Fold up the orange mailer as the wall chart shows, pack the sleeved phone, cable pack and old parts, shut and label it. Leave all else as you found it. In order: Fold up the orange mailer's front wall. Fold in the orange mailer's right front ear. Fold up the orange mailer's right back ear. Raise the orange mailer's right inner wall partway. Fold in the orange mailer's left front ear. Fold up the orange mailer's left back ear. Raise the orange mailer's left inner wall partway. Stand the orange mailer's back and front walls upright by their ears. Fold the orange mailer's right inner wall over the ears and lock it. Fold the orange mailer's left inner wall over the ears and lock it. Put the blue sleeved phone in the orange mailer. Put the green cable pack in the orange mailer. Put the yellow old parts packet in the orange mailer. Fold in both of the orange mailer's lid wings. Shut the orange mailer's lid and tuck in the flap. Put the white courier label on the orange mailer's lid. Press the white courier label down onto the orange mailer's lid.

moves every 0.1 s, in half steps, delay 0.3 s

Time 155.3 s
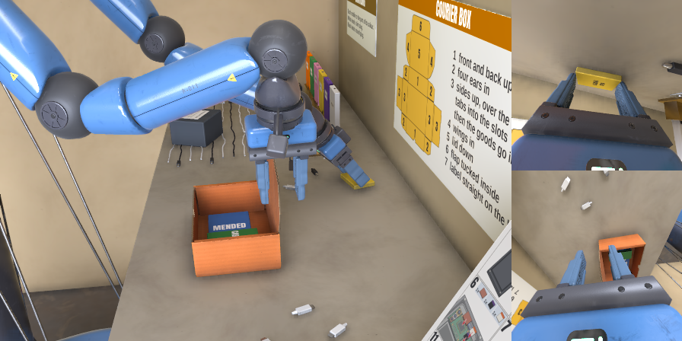C523 R503592439499598518401501489044e427554445 L549634545560579515471504596073e445550551

L476434506500510498500
L447450515500520500500
L422470521500528500500
L402482527500536500500
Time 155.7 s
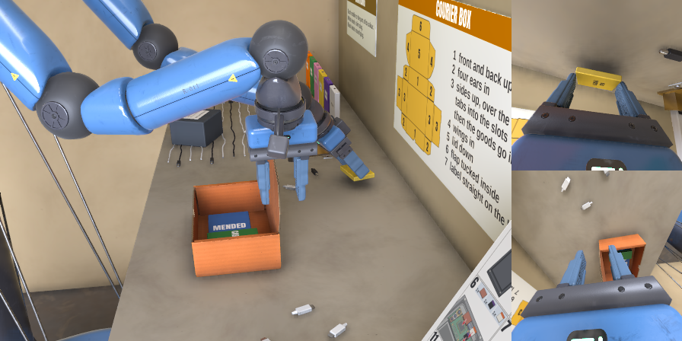C523 R503593439498598518401500489044e428554445 L548627545560579514472504596073e438556553

L388482530500542500500
L376482532500546500500
L372484532500548498500
L374484532500548498500
